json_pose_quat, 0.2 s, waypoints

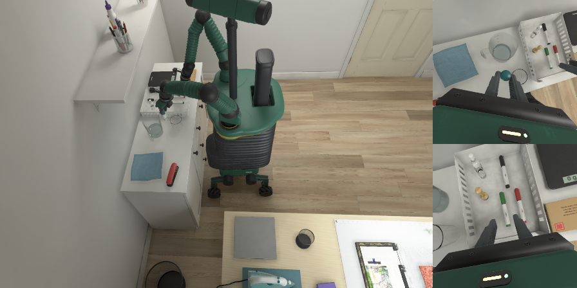R 414 -207 127, 41 -3 -91, -7 -100 0, 42. L 464 104 286, 30 -19 -93, -53 -85 0, 24. Base. Camera 64 1218 1544, 5 -56 -83, -100 1 -7
{"right": {"position": [0.414, -0.207, 0.127], "rotation": [0.008, 0.977, -0.032, 0.210], "gripper": 0.042}, "left": {"position": [0.464, 0.104, 0.286], "rotation": [0.052, 0.945, -0.273, 0.174], "gripper": 0.024}, "base": [0.000, 0.000, 0.000]}

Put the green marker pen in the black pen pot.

{"right": {"position": [0.413, -0.208, 0.111]}, "left": {"position": [0.465, 0.105, 0.286], "rotation": [0.053, 0.944, -0.276, 0.174], "gripper": 0.000}}
